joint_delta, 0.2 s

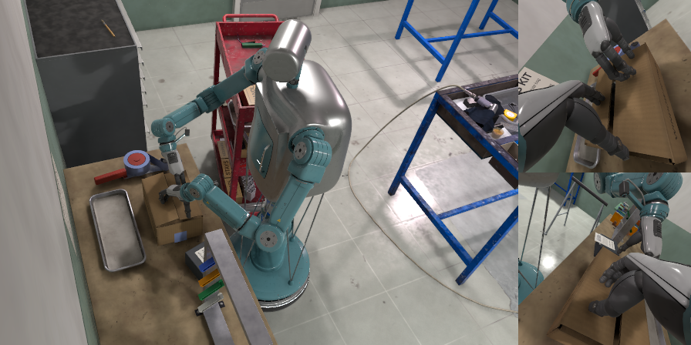R joints 42 20 -46 87 74 -80 -46, 417 -43 143, -14 3 -99, -1 100 3, 42, tips 15 17 125, 21 73 125, 4 75 126. L joints 30 25 -40 109 35 -72 -5, 454 84 148, 7 5 -100, -64 77 -1, 96, tips 15 10 124, 21 -104 125, 4 -103 125. Torso joints 376. Base. Camera 600 1145 1526, -27 -62 -73, -95 28 11

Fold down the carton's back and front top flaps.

R517507510535512474536512t500495500i500503500m499510500 L527509514532527448513493t500495501i500506501m500505500 B500500500
